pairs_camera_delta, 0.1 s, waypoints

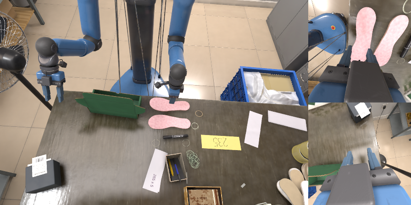R -442 -19 831, -10 88 45, -99 -9 -4, 46. L 99 -27 1036, -4 49 87, -7 87 -49, 46. Base. Camera 973, 5 -47 -88

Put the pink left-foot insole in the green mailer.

R: position x=-3 y=-2 z=+1 rotation rx=-0.3 ry=+0.0 rz=+0.1 | L: position x=-3 y=-2 z=-1 rotation rx=-0.1 ry=+0.2 rz=-0.1 | base forward=+9 left=+15 turn_left=+0.0
